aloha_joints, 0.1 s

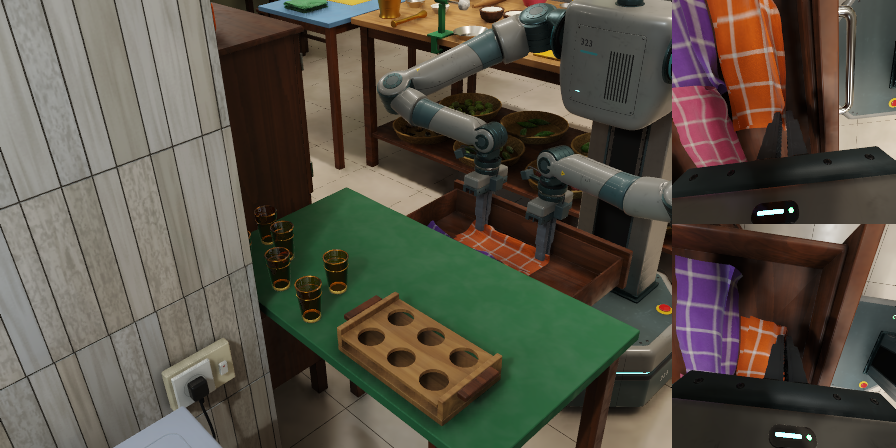R joints 66 38 -98 130 -122 86 5, 416 -139 654, 6 0 -100, -100 0 -6, 3. L joints 67 25 -99 124 59 -88 11, 417 59 651, 6 0 -100, -100 1 -6, 9. Torso joints 588. Base. Camera 1695 837 1648, -53 -67 -52, -76 65 -7
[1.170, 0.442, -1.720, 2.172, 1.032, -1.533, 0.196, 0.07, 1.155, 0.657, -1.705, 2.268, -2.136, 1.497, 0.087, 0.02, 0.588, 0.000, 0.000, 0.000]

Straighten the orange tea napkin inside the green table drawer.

[1.171, 0.442, -1.719, 2.171, 1.034, -1.533, 0.195, 0.04, 1.154, 0.657, -1.707, 2.261, -2.131, 1.497, 0.082, 0.02, 0.588, 0.000, 0.000, 0.000]
